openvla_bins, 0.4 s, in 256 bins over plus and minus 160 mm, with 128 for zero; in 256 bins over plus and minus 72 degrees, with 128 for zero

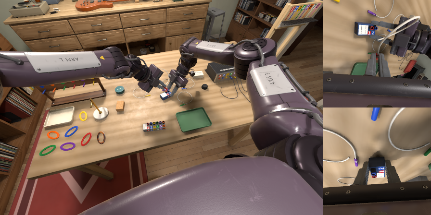R 49 -91 753, -44 73 53, 53 68 -50, 34. L 6 -105 626, 58 22 78, 60 -77 -22, 5. Camera 580, -2 -59 -81

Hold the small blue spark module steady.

128 128 128 128 128 128 57 132 111 135 170 130 169 0
